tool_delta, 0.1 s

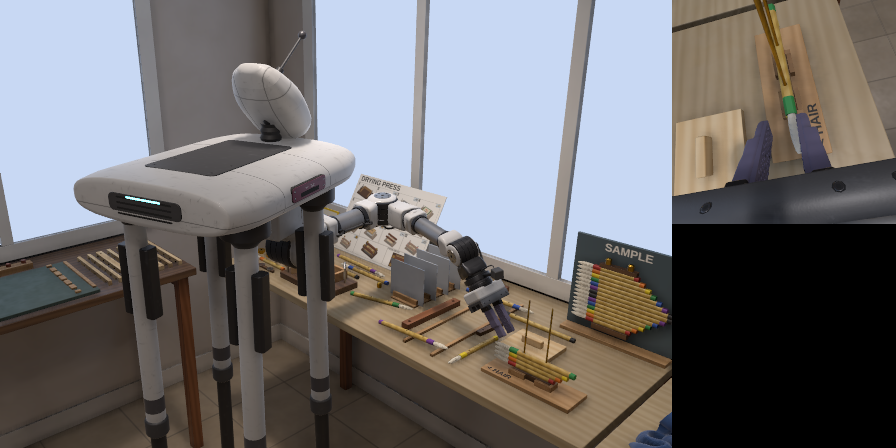R 419 775 1390, 43 76 -48, -75 0 -66, 26. Base. Camera 1665, 0 33 94, 100 1 0

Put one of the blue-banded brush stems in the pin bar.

R468489446500499500500 B500500500
